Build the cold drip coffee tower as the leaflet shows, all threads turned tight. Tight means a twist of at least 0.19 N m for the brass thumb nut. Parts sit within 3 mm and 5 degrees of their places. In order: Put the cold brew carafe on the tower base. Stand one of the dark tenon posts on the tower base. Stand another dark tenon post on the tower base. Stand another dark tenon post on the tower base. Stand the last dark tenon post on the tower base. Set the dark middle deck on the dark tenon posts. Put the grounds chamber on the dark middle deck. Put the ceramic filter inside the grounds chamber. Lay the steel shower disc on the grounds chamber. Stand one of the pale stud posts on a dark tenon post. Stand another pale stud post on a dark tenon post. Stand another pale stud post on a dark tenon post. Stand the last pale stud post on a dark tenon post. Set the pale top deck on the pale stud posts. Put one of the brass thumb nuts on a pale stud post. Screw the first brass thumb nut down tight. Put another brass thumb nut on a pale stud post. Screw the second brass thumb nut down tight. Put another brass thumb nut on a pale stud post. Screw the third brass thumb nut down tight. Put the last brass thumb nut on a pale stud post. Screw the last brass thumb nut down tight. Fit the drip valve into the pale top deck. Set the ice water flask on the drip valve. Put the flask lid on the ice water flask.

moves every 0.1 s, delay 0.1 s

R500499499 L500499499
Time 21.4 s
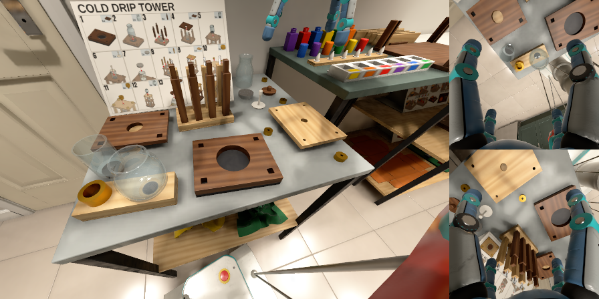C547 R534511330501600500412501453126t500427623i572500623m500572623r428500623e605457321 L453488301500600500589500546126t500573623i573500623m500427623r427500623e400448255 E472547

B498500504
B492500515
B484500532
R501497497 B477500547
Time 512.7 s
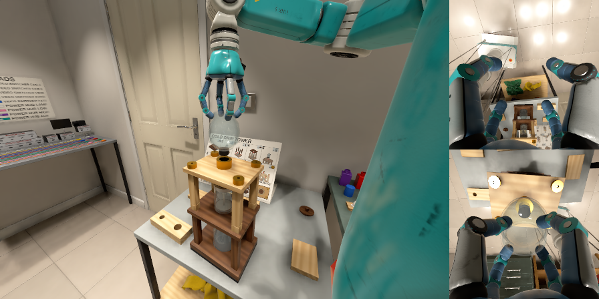C520 R500510340500600500526500404048t500470622i530500622m500532622r469500622e572466347 L404487200500600500402500482077t500545623i545500623m500454623r454500623e391460135 E450520

R502505500
R502505500
R501505500
R500505500t500533481i457501470m499455471r545501470
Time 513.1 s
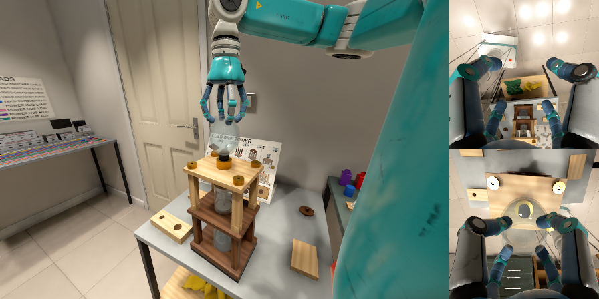C520 R501513340499600500527500404048t500470622i530500622m500532622r469500622e573466347 L404487200500600500402500482077t500545623i545500623m500454623r454500623e391460135 E450520

R500506500
R501508499
R501507499
R500505500
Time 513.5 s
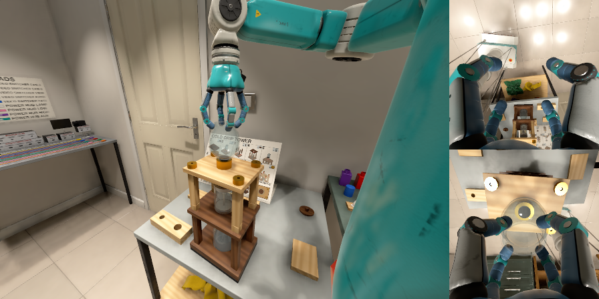C520 R501517340499600500527500404048t500470622i530500622m500532622r469500622e573468347 L404487200500600500402500482077t500545623i545500623m500454623r454500623e391460135 E450520

R500502500
hold
R501500499
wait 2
Rt500518493i475501489m499474489r527501489
Rt500501500i499500500m500499500r501500500
Rt500499500i501500500m500501500r499500500
Rt500498500i502500500m500502500r498500500
Rt500497500i503500500m500503500r497500500
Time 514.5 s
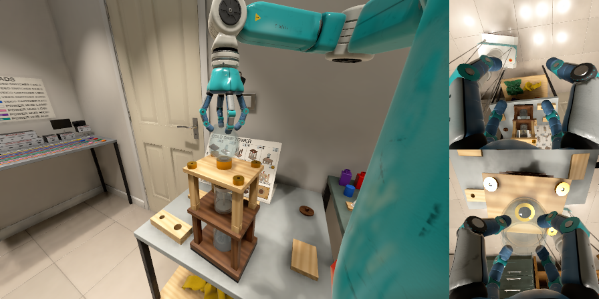C520 R500518340499600500527500404052t500468623i532500622m500534622r467500623e573468347 L404487200500600500402500482077t500545623i545500623m500454623r454500623e391461135 E450520

Rt500492500i508500500m500507500r493500500
Rt500487500i512500500m500512500r488500500
Rt500490500m500508500r491500500
Ri506500500
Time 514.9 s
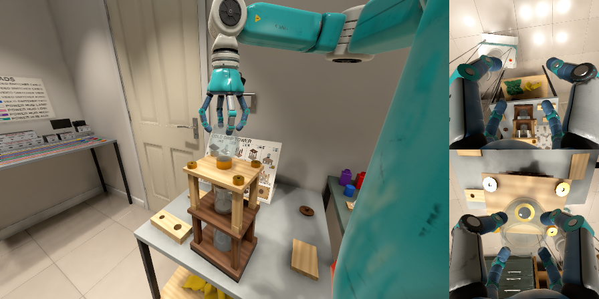C520 R501518340499600500527500404065t500461623i538500622m500540623r461500623e573468347 L404487200500600500402500482077t500545623i545500623m500454623r454500623e391461135 E450520

hold
hold
Ri501500501m500501501
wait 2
R501489500t500508500i491500500m500491500r508500500
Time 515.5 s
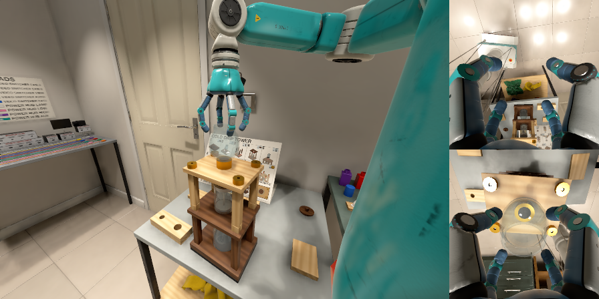C520 R501518340499600500526500404076t500455623i545500623m500545623r455500623e573468347 L404487200500600500402500482077t500545623i545500623m500454623r454500623e391460135 E450520

R501478500t500512500i488500500m500488500r512500500
R500467499t500512500i488500500m500488500r512500500
R503460500t500512500i488500500m500488500r512500500
R514461505t500512500i488500500m500488500r512500500
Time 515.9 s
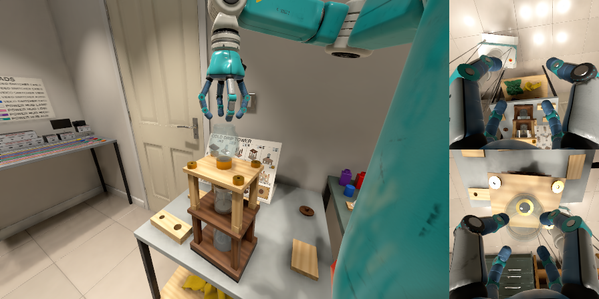C520 R501508340499600500527500404054t500467623i534500623m500534623r466500623e572466347 L404487200500600500402500482077t500545623i545500623m500454623r454500623e391461135 E450520

R528470511t500508500i491500500r509500500
R540496516t500509497i486500495m500486495r513500496
R546522519t500502500i497500500m500496500r502500500
R546536520t500507498i490500496m500489496r510500497
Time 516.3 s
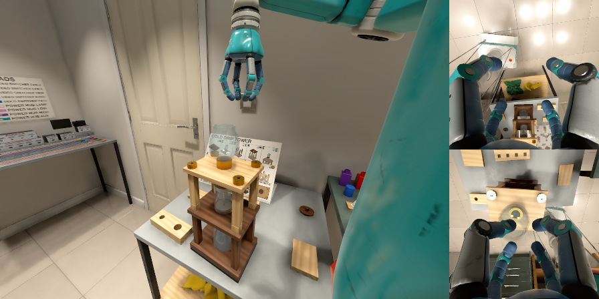C520 R513502346499600500526500404029t500478622i521500622m500521622r478500622e583459342 L404487200500600500402500482077t500545623i545500623m500454623r454500623e391461135 E450520

R545540519t500516492i477500488m500477488r523500488
R544541519501499500500t500502500i496500499m500496499r504500499
R544540519t500494503i508500504m500508504r493500504
R544540519m500514507
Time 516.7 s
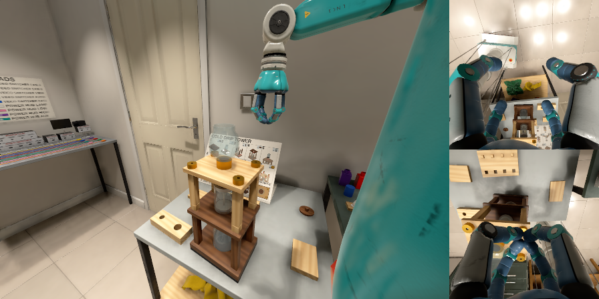C520 R533519354499600500527500404009t500487619i509500617m500509618r490500617e598450330 L404487200500600500402500482077t500545623i545500623m500454623r454500623e391461135 E450520

R544541519
R543541519
R543540519
R544540519500499499500
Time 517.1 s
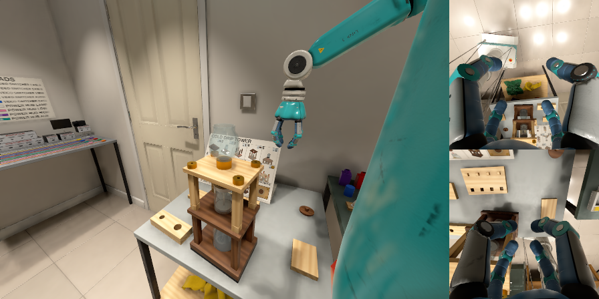C520 R551537362499600500527500404029t500478623i521500623m500521623r479500623e601446325 L404487200500600500402500482077t500545623i545500623m500454623r454500623e391461135 E450520

R544541518
R544542518
R543542518501500500500
R541543518501499500500
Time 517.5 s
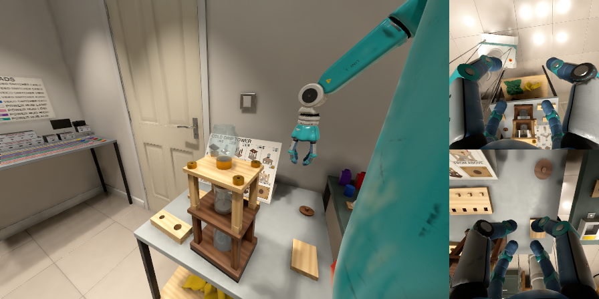C520 R570555370500600499528499404029t500478623i522500623m500521623r479500623e601450328 L404487200500600500402500482077t500545623i545500623m500454623r454500623e391460135 E450520

R539545517
R534549514
R529553511e492541514
R518554507501500499500
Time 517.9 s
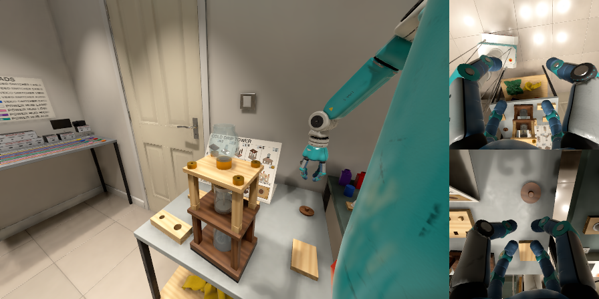C520 R586576376499600499529499404030t500478623i522500623m500521623r479500623e600464333 L404487200500600500402500482077t500545623i545500623m500454623r454500623e391460135 E450520

R507551505
R503544501
R501536500
R501525500
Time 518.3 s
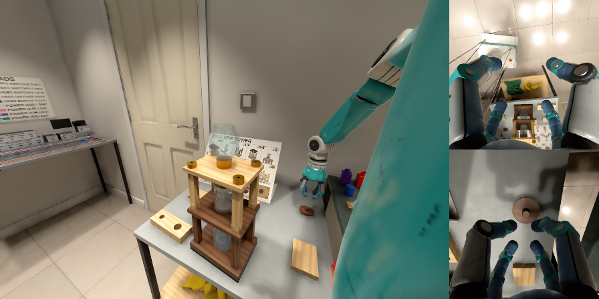C520 R590597378500600500529500404030t500478623i522500623m500521623r479500623e596482337 L404487200500600500402500482077t500545623i545500623m500454623r454500623e391460135 E450520

R500517500
R500507500
R500501499
hold
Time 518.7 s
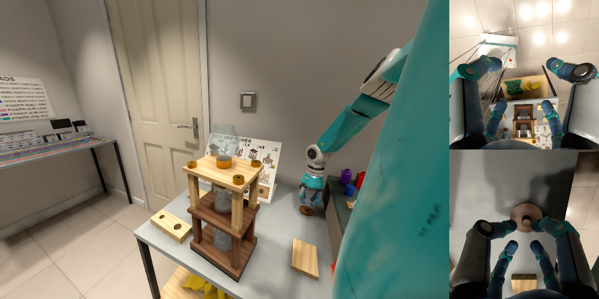C520 R590604378500600500529500404030t500478623i522500623m500521623r479500623e594490338 L404487200500600500402500482077t500545623i545500623m500454623r454500623e391460135 E450520

hold
hold
R501506500
R503512500
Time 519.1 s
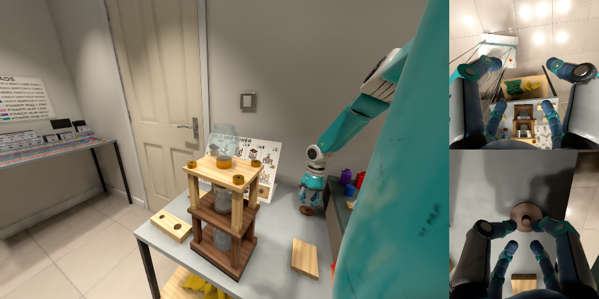C520 R590604378500600500529500404030t500478623i522500623m500521623r479500623e594490338 L404487200500600500402500482077t500545623i545500623m500454623r454500623e391460135 E450520

R503517500
R502517500
R501515499
R500510500
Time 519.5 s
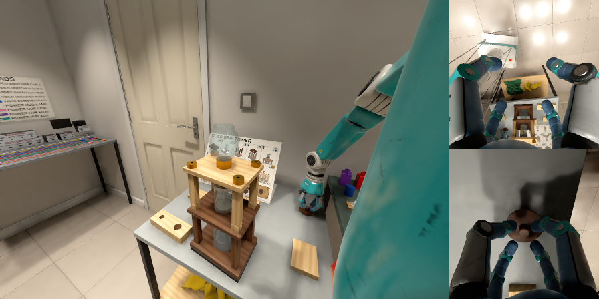C520 R591611378500600500529500404030t500478623i522500623m500521623r479500623e592497337 L404487200500600500402500482077t500545623i545500623m500454623r454500623e391460135 E450520

R500504500
hold
hold
hold
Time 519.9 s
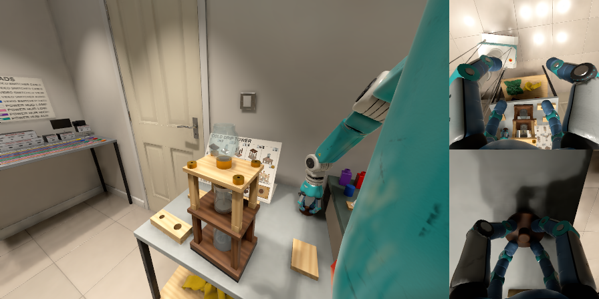C520 R591613378500600500529500404030t500478623i522500623m500521623r479500623e591501336 L404487200500600500402500482077t500545623i545500623m500454623r454500623e391460135 E450520

hold
Rt500505500i495500500m500495500r505500500
hold
R500499500t500505500m500495500r506500500
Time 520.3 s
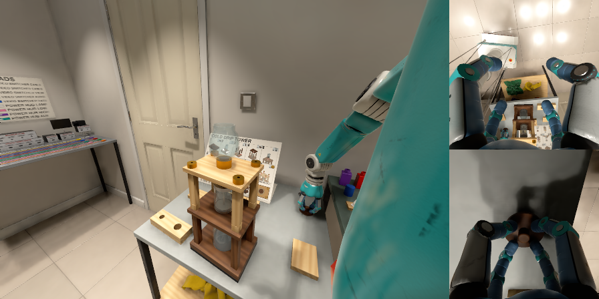C520 R591613378500600500529500404026t500480623i520500623m500520623r480500624e591501336 L404487200500600500402500482077t500545623i545500623m500454623r454500623e391460135 E450520

Rt500505500i495500500m500495500r506500500
Rt500505500i495500500m500495500r506500500
Rt500505500i495500500m500495500r506500500
Rt500505500i495500500m500494500r506500500
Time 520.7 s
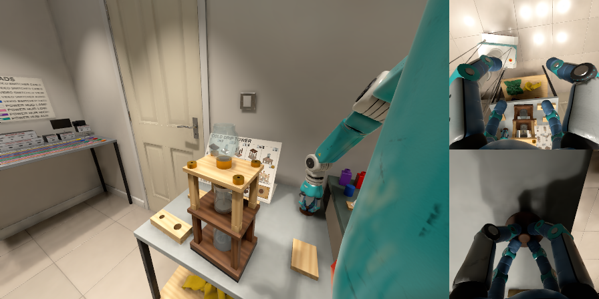C520 R591613378500600500529500404014t500486623i515500623m500514624r487500624e591501336 L404487200500600500402500482077t500545623i545500623m500454623r454500623e391460135 E450520

Rt500501499i498500499m500497499r503500498
Rt500513492i480500488m500480487r521500487
Rt500525481i466500471m500465470r535500469
Rt500531473i459500458m500459457r541500456
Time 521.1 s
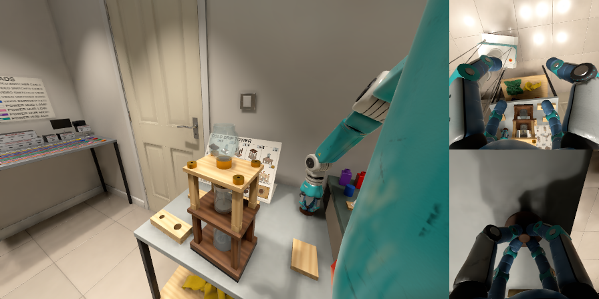C520 R590613378500600500529500404010t500488623i513500623m500512623r489500623e591501336 L404487200500600500402500482077t500545623i545500623m500454623r454500623e391460135 E450520

Rt500530475i461500460m500460459r540500458
R501493500i461500461r540500459
R501484500t500529476i461500462
R499472500
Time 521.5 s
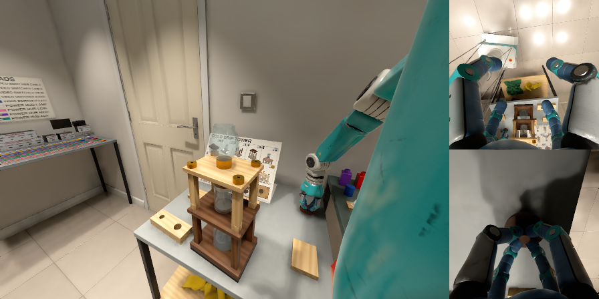C520 R591612378500600500529500404009t500489622i512500622m500511622r490500622e591500336 L404487200500600500402500482077t500545623i545500623m500454623r454500623e391460135 E450520

R498461499
R493453496
R483448492
R475446488499493500500
